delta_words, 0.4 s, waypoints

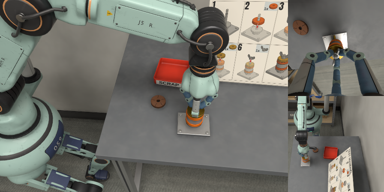R 105 525 382, 0 100 0, 68 0 -73, 15, tips 0 -16 146, 14 6 145, -12 10 145. Base. Camera 624, -7 77 63, 100 9 0

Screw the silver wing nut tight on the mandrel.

R left 1 cw 24 close 14t500515492i480492488m511483490 B500500500
